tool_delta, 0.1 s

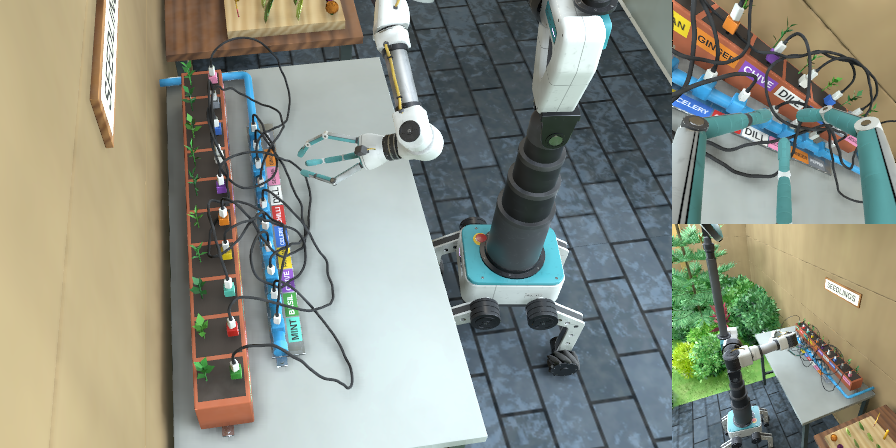R -70 1344 1252, -92 38 13, 5 -21 98, 34, tips 0 -24 200, 20 12 200, -20 12 200. Base. Camera 2294, 0 78 62, 100 0 0

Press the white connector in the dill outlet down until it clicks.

R489500530499501499501t500500500i500500500m500500500 B500500500
